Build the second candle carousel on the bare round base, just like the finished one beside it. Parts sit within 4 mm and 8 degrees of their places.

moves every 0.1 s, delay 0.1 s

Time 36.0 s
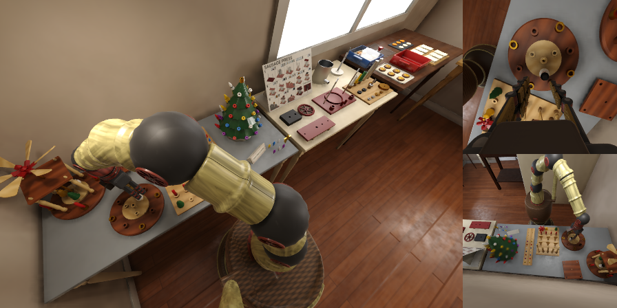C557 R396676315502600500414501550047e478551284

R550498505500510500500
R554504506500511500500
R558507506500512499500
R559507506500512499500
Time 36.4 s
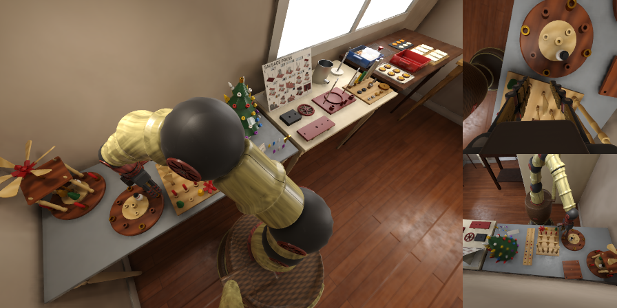C557 R413675317501600500421501561047e491544282

R560507506500512499500
R560507507500512500500
R559508507500512499500
R557509506501512499500
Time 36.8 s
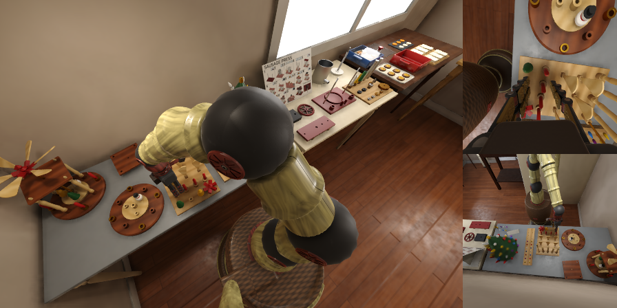C557 R440679320500600499434501575047e504539280

R550511505501511499500
R541511504501508499500
R529511503500506499500
R518510502500504499500
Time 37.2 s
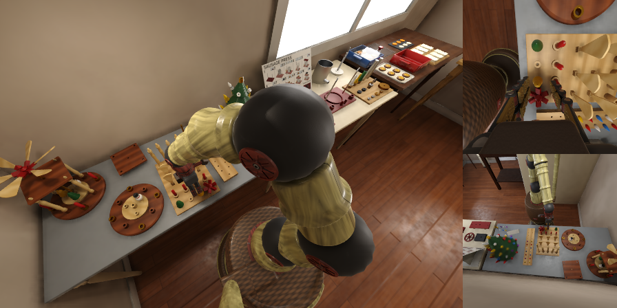C557 R456684321500600500444500583047e514537279

R509508501
R504505500
R502502500
hold
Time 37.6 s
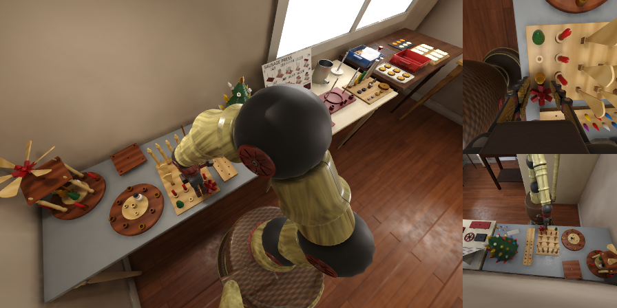C557 R461687322501600500447501585047e514538280

hold
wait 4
R500501500
R500506500
R500514499
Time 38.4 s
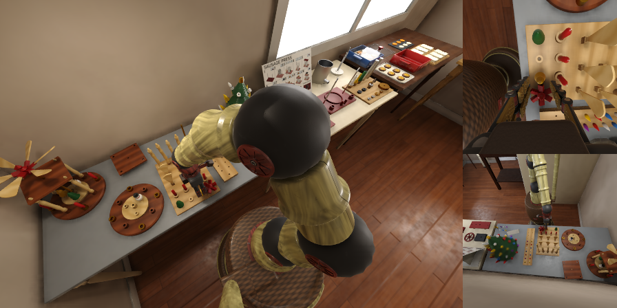C557 R461688322501600500447501585047e513538280

R501521499
R501526499
R502526499
R501519500
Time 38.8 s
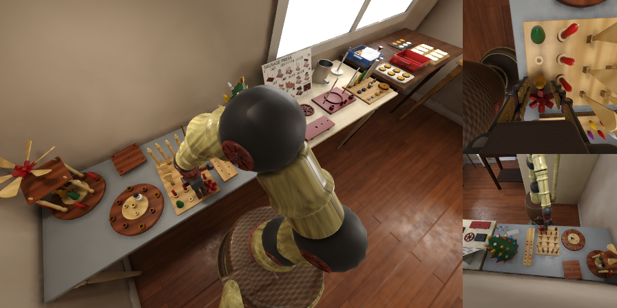C557 R461696322502600500447501585047e508542284

R501511500
R501504500
hold
hold
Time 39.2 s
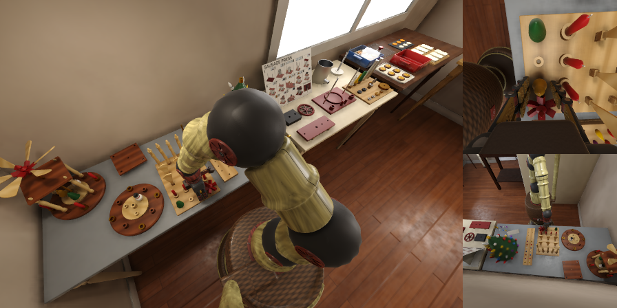C557 R461702322502600500447501585047e505545287

R501498499500501500460
R501498499500501500460
R501498500500500500460
hold
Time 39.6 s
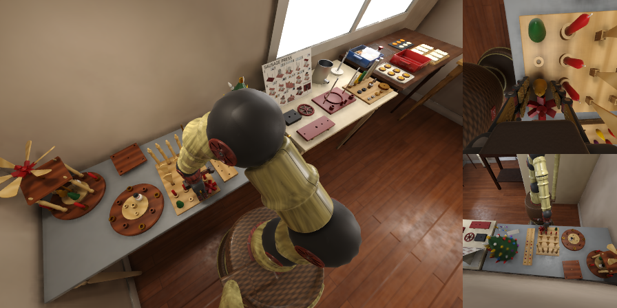C557 R461703322502600500448501585047e505545287

hold
R501499499500500500460
R501499499500500500460
hold
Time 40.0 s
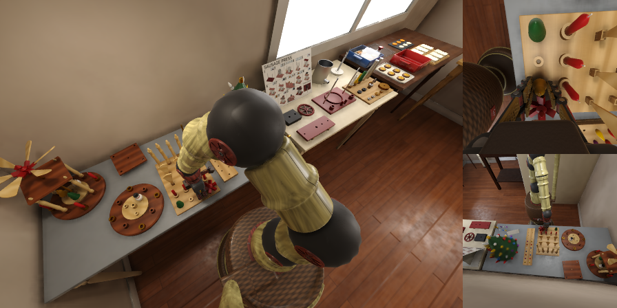C557 R461703322502600500447501585032e504545287

hold
hold
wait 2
R501495499
R501490499
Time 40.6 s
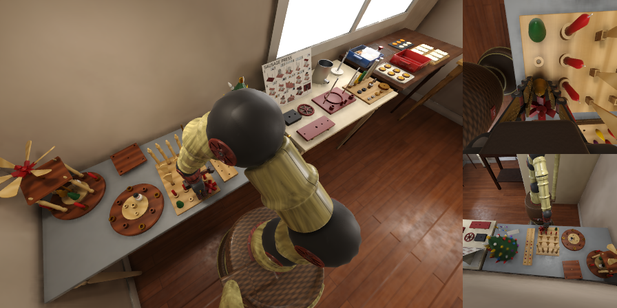C557 R461703322502600500447501585031e504545287

R501481500
R500474500
R496466499500501500500
R490464497500502500500
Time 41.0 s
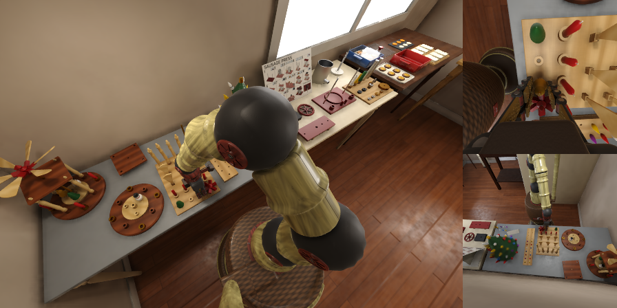C557 R461698322502600500447501585031e509542284

R479466495500504500500
R469472493500505500500
R458481491500507500500
R450488490499508500500
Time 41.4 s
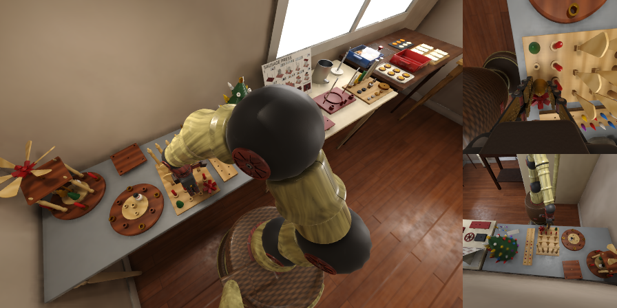C557 R453683320502600501451500587031e511538279

R446493489499509501500
R444494489500509501500
R444494488500510502500
R443493487500510502500
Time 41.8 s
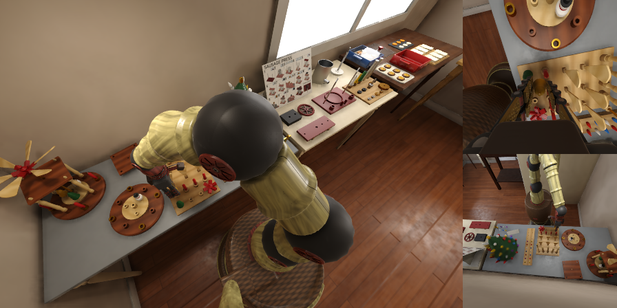C557 R432680316503600500462501593031e500541280

R443494487500510502500
R443495488500510501500
R443494489500510501500
R444494489500509501500
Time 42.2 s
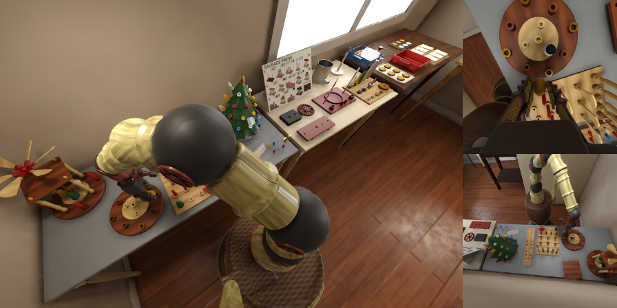C557 R408678312502600501476500597031e486546281

R445494488500509502500
R447497488500509502500
R453504490500508501500
R461512492500507501500
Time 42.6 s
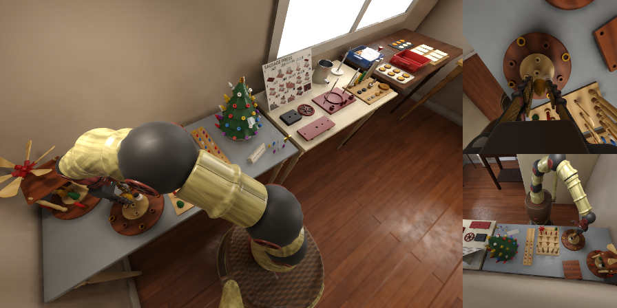C557 R388677308502600501487500599031e472555281

R472521494500505501500
R482525496500503502500
R493526498
R499522500
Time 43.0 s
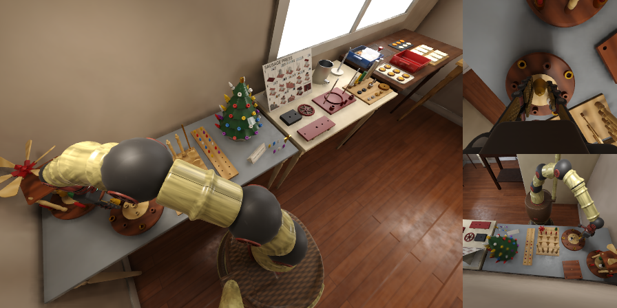C557 R373683305502600500496500600031e461564281

R502515500
R502508500
hold
R501499500
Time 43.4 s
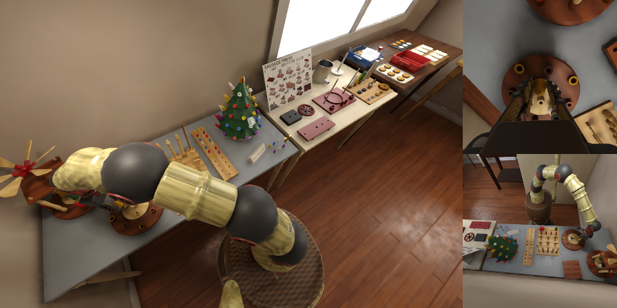C557 R372692305501600500497500600031e459568282

hold
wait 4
R503498499
R504498499
R506499500
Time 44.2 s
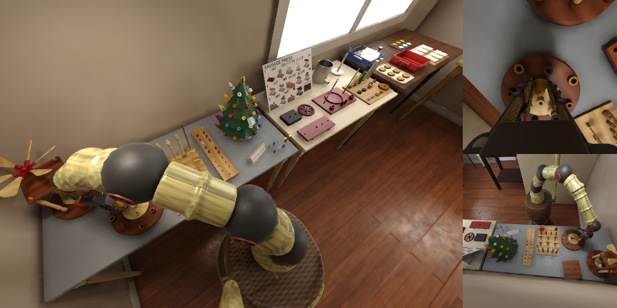C557 R372693305501600500496500600031e459568282

R506499500
R507499500
R507498500
R507499500
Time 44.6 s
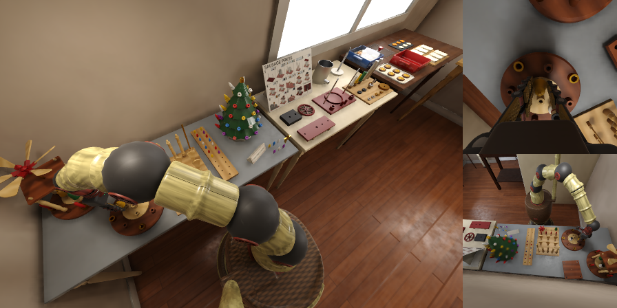C557 R374693305501600500496500600031e460567282

R507499500
R505499500
R503500500
R501502500
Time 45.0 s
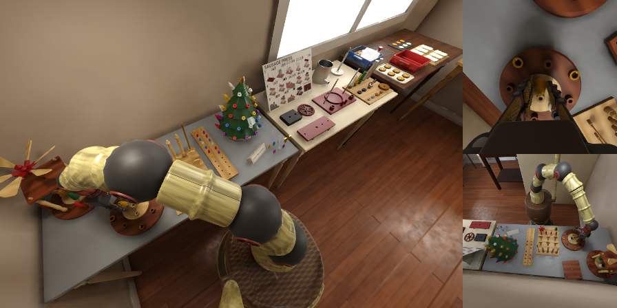C557 R376693305501600500496500600031e461566282

R501503500
R501502499
R501502499
R502503499
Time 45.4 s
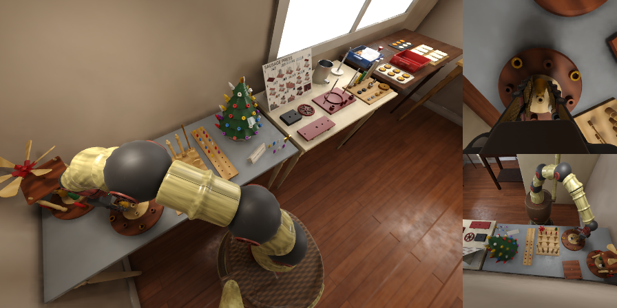C557 R376695305501600500496500600031e461567282

R502503500
R501503500
R501503499
R501502499
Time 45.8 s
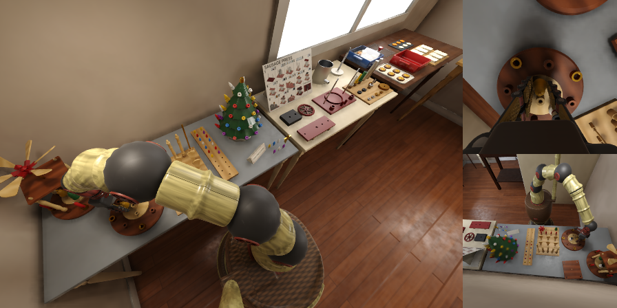C557 R376697305501600500496500600031e460567283

hold
hold
R502500499500500500517
hold
hold
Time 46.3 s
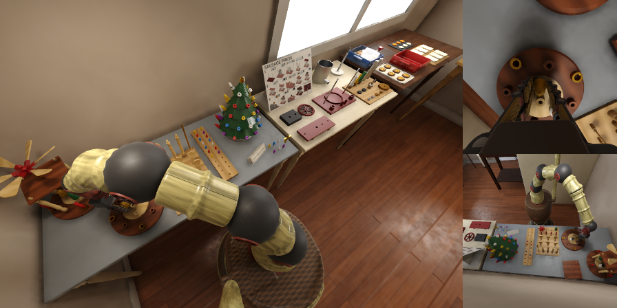C557 R376697305501600501496499600031e459568283

hold
hold
hold
hold
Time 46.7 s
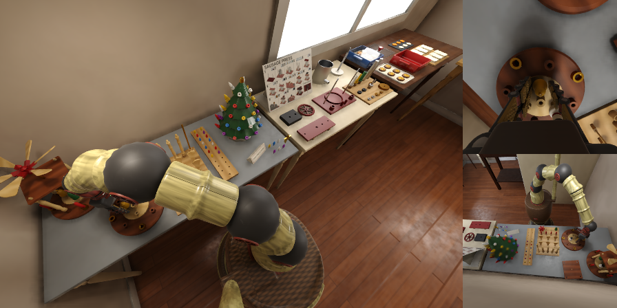C557 R376698305501600500496500600040e459568282

hold
hold
hold
hold
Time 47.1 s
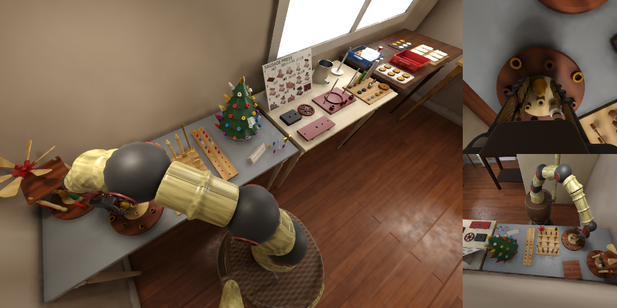C557 R376698305501600500496500600048e460568283

hold
R501495500
R501490500
R501480500
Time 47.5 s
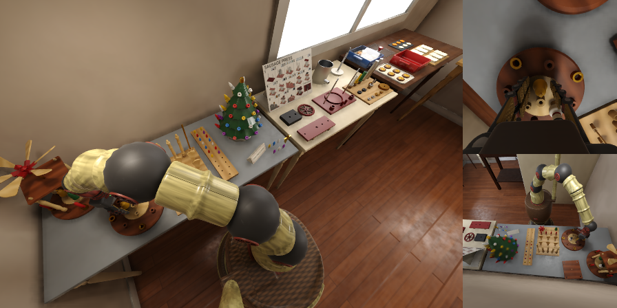C557 R376697305501600500496500600048e460568282

R502472499
R502462499
R505458499
R511459500500498500500
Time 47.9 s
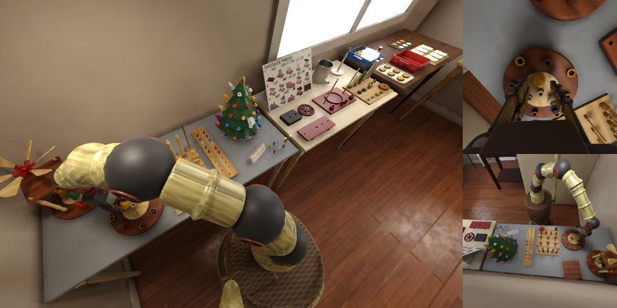C557 R376686305501600501496499600048e463563282

R521466501500496499500
R532477502500492499500
R543487502500490499500
R553497501499488499500
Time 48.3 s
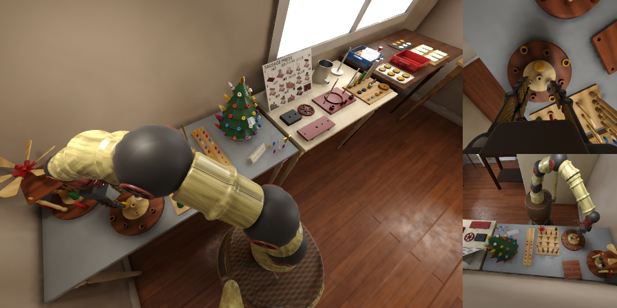C557 R386674306501600501489500599048e472554280

R558502501500486500500
R562507502500485499500
R563508502500485499500
R562508503500486499500
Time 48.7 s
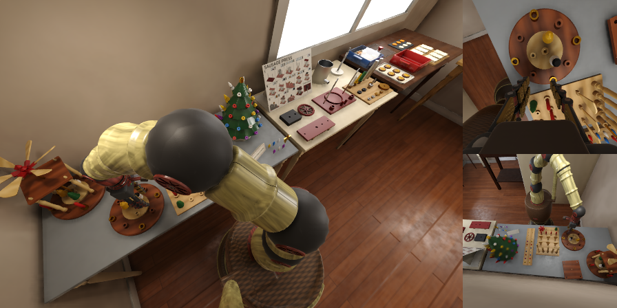C557 R409676306501600500470500595048e487545279

R559508502500487499500
R551509502500488499500
R543511501500490499500
R532512501500493499500
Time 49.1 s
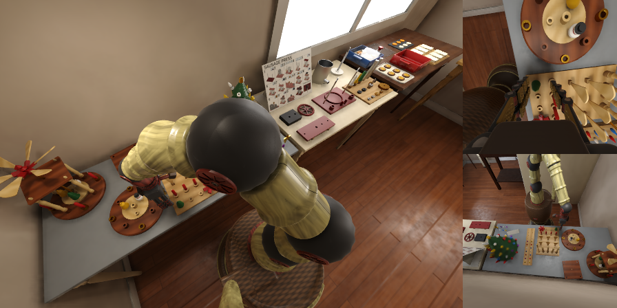C557 R428679307501600500454500589048e500540277

R522511500500495499500
R511508501
R505505500500499499500
hold
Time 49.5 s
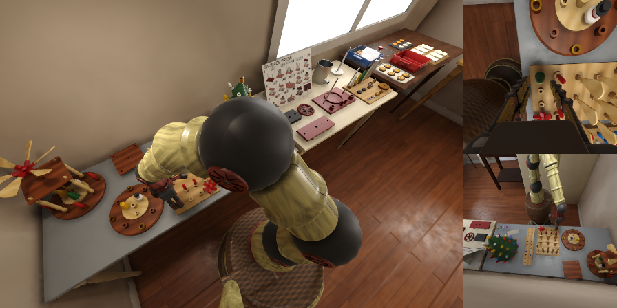C557 R438685308501600500447501585048e504540277

R501499499
hold
hold
hold
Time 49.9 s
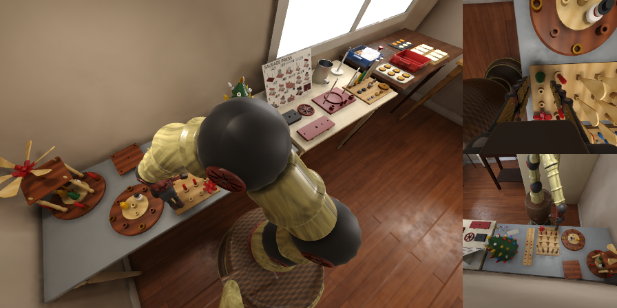C557 R438685307502600500447501585048e503540277

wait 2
R501501500
R500504500
R500510500
R501516500
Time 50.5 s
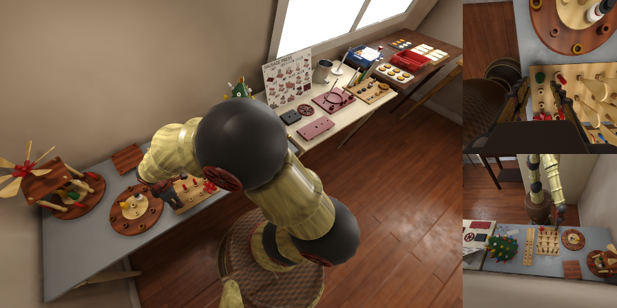C557 R438687308502600500447501585048e502541278

R502523500
R502526500
R502525500
R501521500
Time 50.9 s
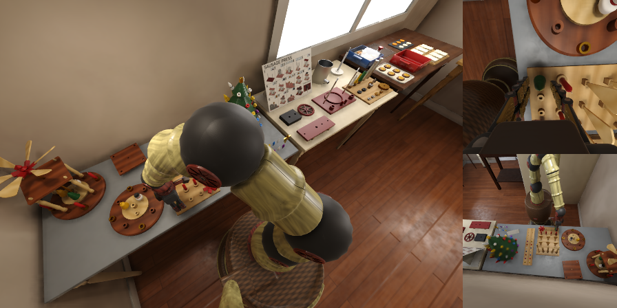C557 R438697308502600500447502585048e497544280

R501515499
R501509499
hold
R501499500
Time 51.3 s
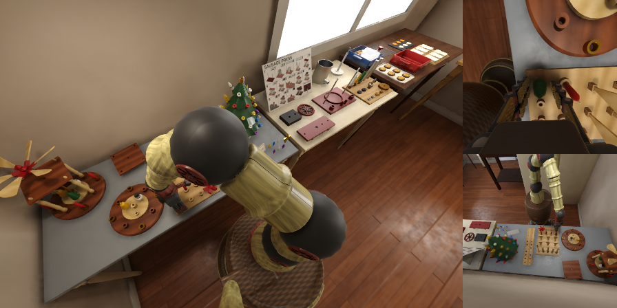C557 R438703308502600500447501585048e493548282

R502498500500499501460
R502498499500500501460
R501498499500500500460
hold
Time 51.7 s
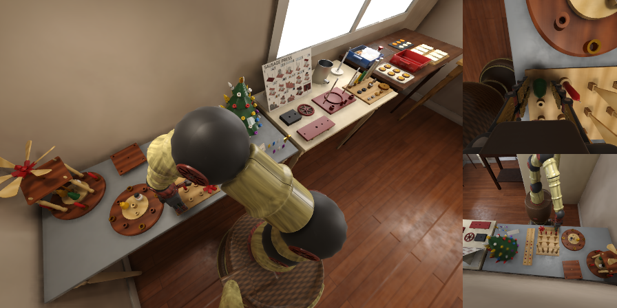C557 R438703308501600500447501585048e493548282

hold
R501498500500500500460
R501498500500500501463
hold
